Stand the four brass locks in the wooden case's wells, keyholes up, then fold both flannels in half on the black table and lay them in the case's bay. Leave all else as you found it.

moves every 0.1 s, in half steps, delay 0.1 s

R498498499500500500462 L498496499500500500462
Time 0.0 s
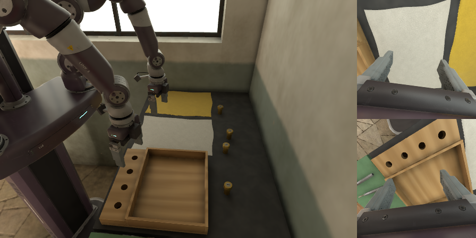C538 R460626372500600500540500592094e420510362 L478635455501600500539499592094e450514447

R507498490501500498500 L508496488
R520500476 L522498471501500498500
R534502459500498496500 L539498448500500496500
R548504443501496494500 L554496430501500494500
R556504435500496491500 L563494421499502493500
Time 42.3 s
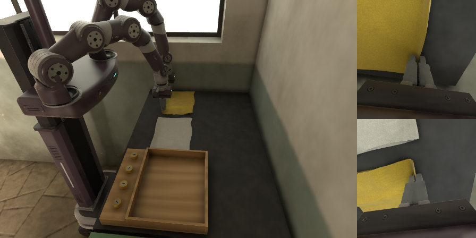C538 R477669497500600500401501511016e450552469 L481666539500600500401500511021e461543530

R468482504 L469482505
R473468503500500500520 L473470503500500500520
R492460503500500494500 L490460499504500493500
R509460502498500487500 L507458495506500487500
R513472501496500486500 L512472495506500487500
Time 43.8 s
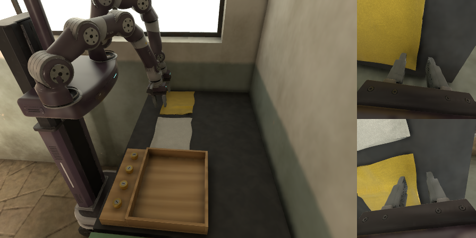C538 R474666499510599499401510512042e444548471 L479664540511599506401511512042e456539529

R500518500 L499520502
R503508500 L503510500
R507502498501500498489 L508502499501500498489
R513502498 L514502499
R514502499498502499490 L517502499500500500489
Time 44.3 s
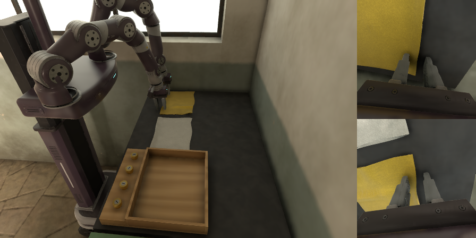C538 R475670499511599499401511512031e445553472 L480668540512599505401511512032e458544530

R514502499 L517502499
R514502499500500500489 L513502498501500498489
R514502499 L514502496
R511502499500500497495 L513502498500500500494
R508498499500500497494 L510498498500500500494
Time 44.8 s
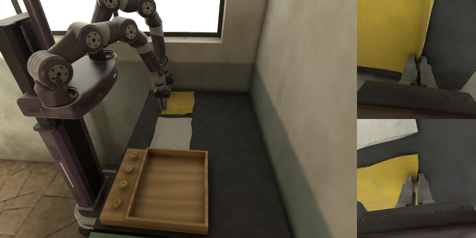C538 R478670499510599499401510512006e447554471 L483668540511599505401511513004e461544530

R506492500 L507494498
R507482498 L508482499
R507472498 L508472499
R503478500 L504478498
hold
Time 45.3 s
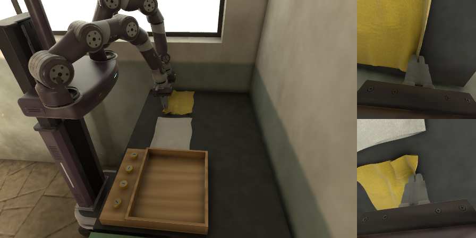C538 R481666498511599499401511513002e447552470 L486664539512599505401511513003e463541529

R499496502
hold
hold
hold
hold
R514474499e500502497 L516474500499500502500e521476503
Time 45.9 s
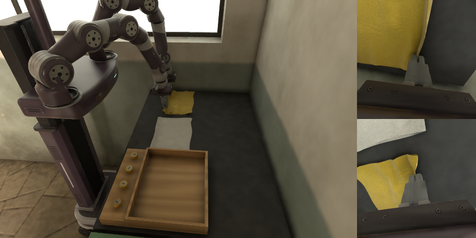C538 R481666498511599499401511512002e447551470 L486664539511599505401511513003e463540530

R530452497503500500500 L531450498
R528456495 L528456498499498502500
R518470495503500500500 L520470499499498502500
R515474498 L517472499499500502500
R514476499 L514474499
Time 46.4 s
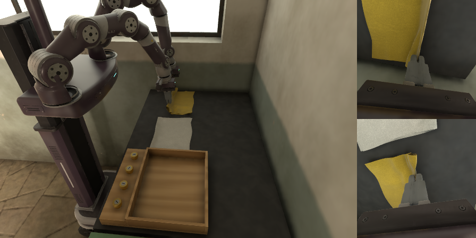C538 R487658498511599501401511513002e448546466 L492656538510599504401510512003e466532529

R511476499501500498500 L511478499499500502500
R513476498 L511478499
R513476498 L513474498500500503500
R517472499503498500500 L515472498
R532450496504498498500 L531450498497500503500
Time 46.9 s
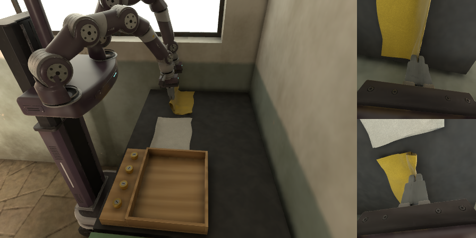C538 R491652497512599502401512513002e449543464 L496649538508600503401508512003e465528527

R551424494504500498500 L549424495496500505500
R558410492505500497500 L559410493498498506500
R560408492505498497500 L562408493499498507500
R561410485505498497500 L560410486498500506500
R555416474505500497500 L555412477498500506500
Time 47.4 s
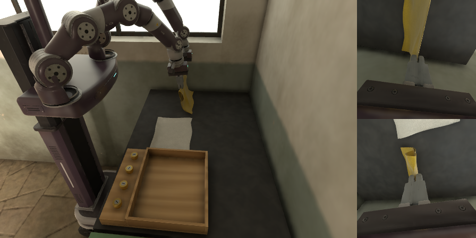C538 R505632496514599507402513512002e452534457 L509630536504600502401504511003e464519523

R542432446503500497500 L542430449499500502500
R527452417 L527452420501500496500
R512472399497500497500 L512470401499500492500
R501486389494500498500 L502484392499500492500
R496492390 L497492391498500490500
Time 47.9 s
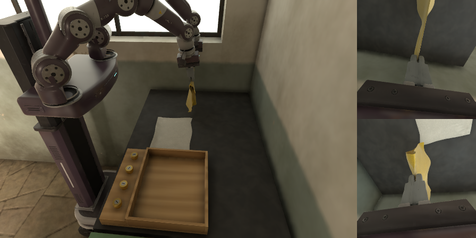C538 R515617478516598509402515512002e453523444 L520614519505600501401505511003e462514513

R496492390494502500500 L496494393497500492500
R497492391493502499500 L497492394495500490500
R497492391493500499500 L499492392495500490500
R497490391492500501500 L497494394494500492500
R499490390492502501500 L497494394492500491500
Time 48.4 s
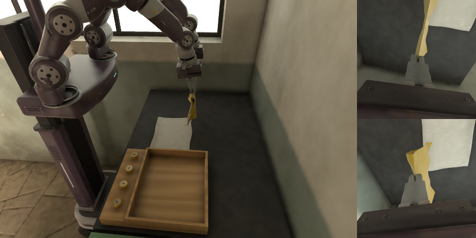C538 R515615447517598506402517511002e452515429 L520612488513599499401513511003e459511498

R499490390493502499500 L496494393491500492500
R497492391493500499500 L497492391492500493500
R497492391492500501500 L496492393492502493500
R497492391 L496494393490502494500
R499490390493502502500 L497494391490500494500
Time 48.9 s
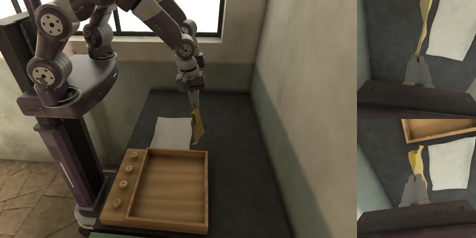C538 R515613417517598501402517511002e451511415 L520610458520598493403520510003e457513485

R499490390 L497492391490500494500
R497490391493500502500 L496492393488500495500
R497490391492500501500 L496492393488502495500
R497488391492500501500 L496492393490502496500
R497490391493502502500 L496492393490502496500
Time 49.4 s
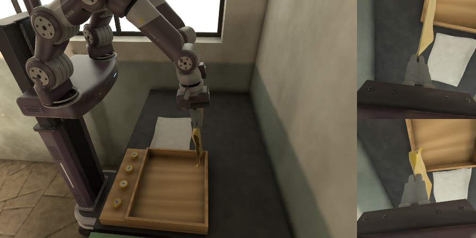C538 R515611386516599497402516510002e451512401 L520608427524596483404526508003e456518472

R497490391 L496494393488502495500
R497490391494500500500 L497494391488500495500
R496500395495500503500 L496502395489500498500
R497514407496502505500 L495518405490502499500
R497544439499502507500 L496546441496502502500
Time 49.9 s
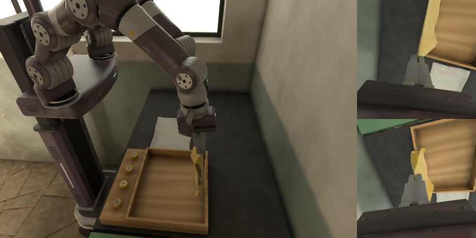C538 R515610355514599494402514510002e452518386 L519607396527593474405529507003e457530457

R497570473501500508500 L494574476500500503500
R480582498502500507500 L479584500505500507500
R458580508500500506500 L457584510508500509500
R440574508500500506500 L437578511509500511500
R428568509 L427574513512500513500
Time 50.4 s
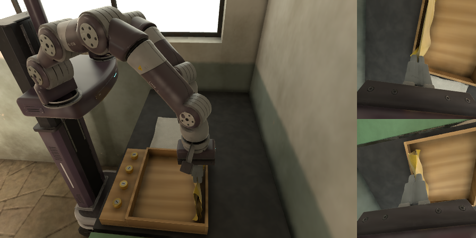C538 R510630347506600496401507511002e457530379 L515626387521595476403524508003e458546450

R427568510500500503500 L424574513512500513500
R428568509502500504500 L425576516514500512500
R428570509502500504500 L426574515515500513500
R428568509502500504500 L426574515515500513500
R428568509 L425572516515500513500
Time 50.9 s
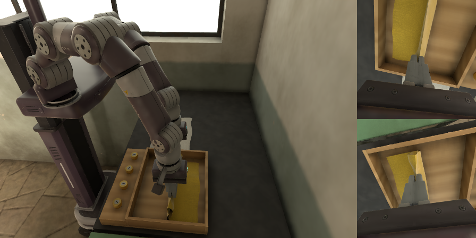C538 R491650349503600498401503511002e455535375 L496647389510599488401511510003e454554444

R430566510500500503500 L426570518514500512500
R440550508500500503500 L436556515512500508500
R449530506502500501520 L446536513510500506519
R456504504 L454508513
R459478507 L460480513
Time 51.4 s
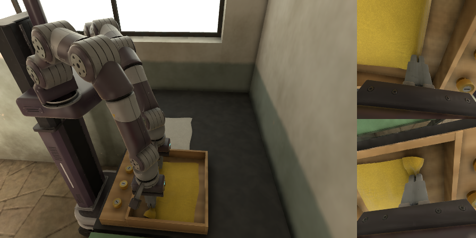C538 R474666351500600500401500511002e452543369 L478663391501600499401501510014e448564440

R477442517 L476444519
R494416532 L493418529
R500428561 L500428558
R500456588 L497456588
R497480601 L497480604
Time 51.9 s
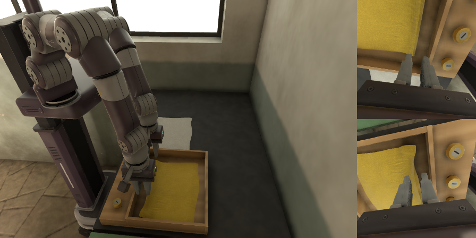C538 R468652358501600500401501511022e448528375 L473650399501600500401501510022e446545443

R494492607 L494494607
R492498610 L490500608
R490500608 L490500608
R490500608 L490502608
R492500610 L492502610
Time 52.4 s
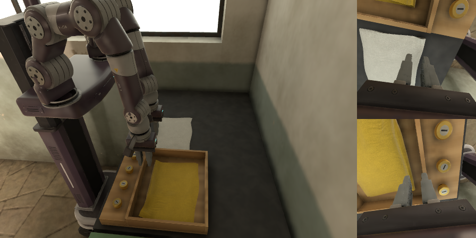C538 R467650386500600500401501511022e451524393 L471648427501600499401501510022e448531456

R493502611 L492502610
R493502611500500500520 L492504610500500500520
R497512604501500496500 L494514601497500497500
R502524598502500489500e461534569 L499526592495500490500e555506522
R507528583503500487500 L504532578495500488500
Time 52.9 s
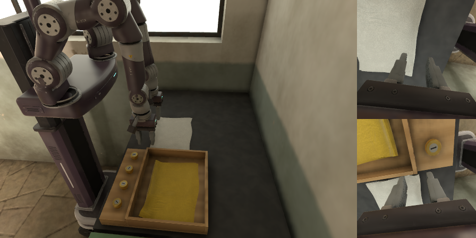C538 R465652415502600500401502511042e455525415 L470650456501600498401502511042e453526470

R510528565506500487500 L505534558493500486500
R508518542504500490500 L505522537
R503504521 L500508516498500496500
R501498511501500498500
Le528502480
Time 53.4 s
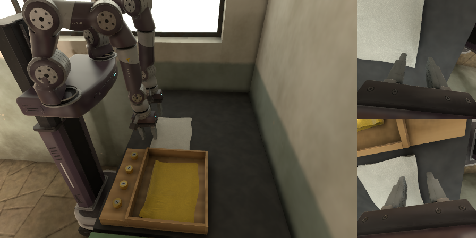C538 R466659428511599502401511511042e447533424 L471657469510599494401511510042e462531474

Re480506493 Le527498481
hold
hold
hold
hold
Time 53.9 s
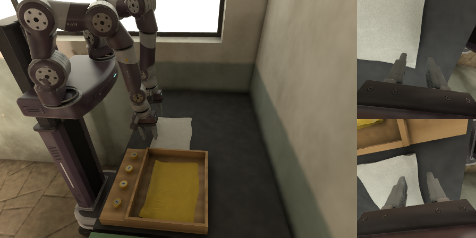C538 R466659428511599503401511511042e443533424 L471657469510599494401511510042e466531472

hold
L499498504
hold
L497498503
hold
hold
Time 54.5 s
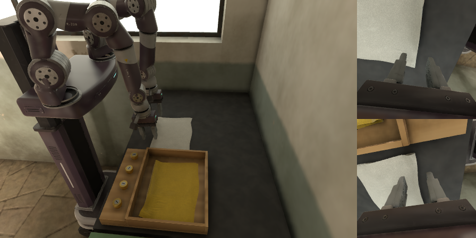C538 R466659428511599503401511511042e443534424 L471657469510599494401511510042e466531472

L500512503501502498500
R500500503 L500528506
R500520506500502500500 L502534507500502500500
R499542510501504498500 L503534505500502500500
R499544510 L502530504
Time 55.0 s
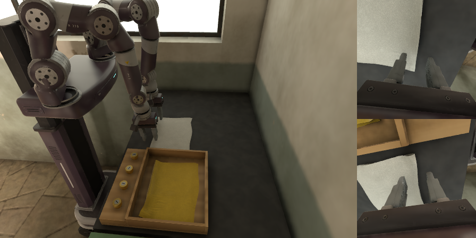C538 R467663429511599503401511512042e444536424 L471664470510599494401511512042e468537471

R498532506 L500520503
R503516503 L503508503
R507504501500500500489 L507500501500500500490
R511500502e491510492 L511500499e503500500
R514500502501500498479e495508490 L513500501500500500489
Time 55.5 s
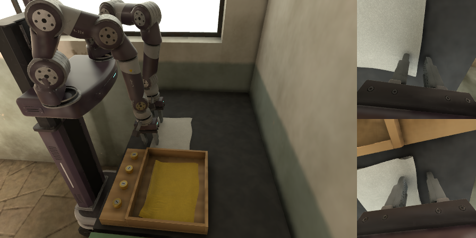C538 R467669429511599503401511513031e446543425 L473668470510599495401511512032e470542471

R513500501e510504495 L513500501
R511500499500500500489e514502496 L511500499498500499490
R511500499e512504495 L511500499
R510498501500500500495e511502496 L510498501500500500495
R504496501500500500495e505500497 L507496501500502500495
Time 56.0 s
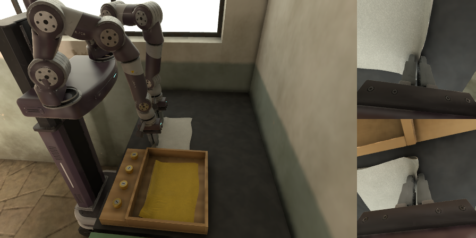C538 R471669429511599503401510513003e447544424 L476668469510599495401511512004e471542472

R503492503e497494497 L504492501
R504478501 L504480501
R507470501 L507472501
R504478501e511482499 L504480501e496486505
Re513492501 Le494494500
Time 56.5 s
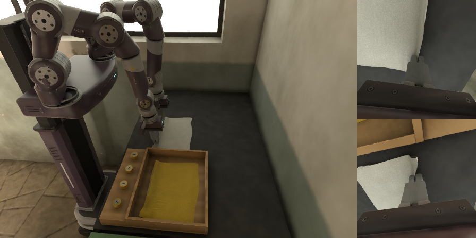C538 R473665429511599503401511513002e447541424 L478664469510599494401511513003e471538473

hold
hold
hold
hold
hold
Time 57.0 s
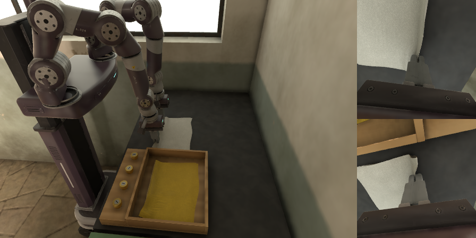C538 R473665428511599503401511513002e448540424 L478664469510599494401511513003e470538474

R499496504
hold
hold
hold
R513472501 L514472499502498501500
R530444497499500502500 L531444498
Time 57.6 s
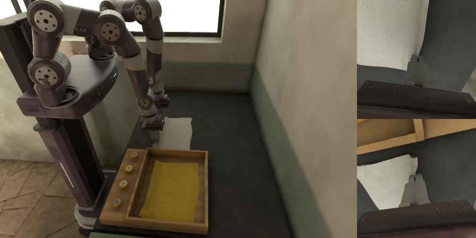C538 R473664429511599503401510513002e448540424 L478663469510599495401510513003e470538474

R541422496498500506500 L544422496503500503500
R549410495498498506500 L549410495503500505500
R555406495498498506500 L554404497
R554406497498500506500e508446491 L556406496502498504500e484466518
R554404497498500506500 L555406495503498505500
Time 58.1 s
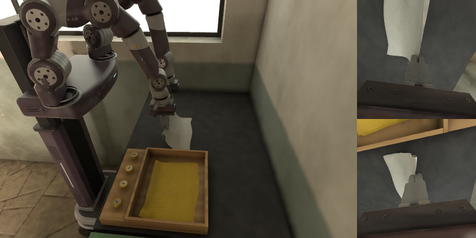C538 R487642427507600502401507512002e446526421 L492641468507600497401507512003e465521480

R555404495498498506500 L554404497503500505500
R555404495499498504500 L554404497503500505500
R553406494499500504500 L555404492
R551412481499500504500 L551412478502498501500
R548422460 L547424459500498500500
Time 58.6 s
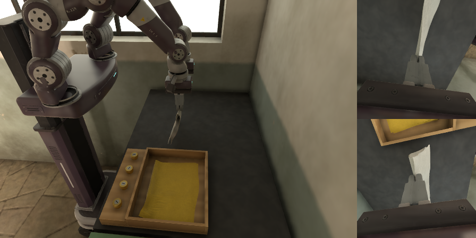C538 R502617425502600500401502512002e446515419 L507615465503600499401503511003e459510485

R535450430500498500500 L534452428497500495500
R519478405500498497500 L521478404492500488500
R511494393500500494500 L511494393491500486500
R507498392497500495500 L508498390489500485500
R506498393495500493500 L507500392488500487500
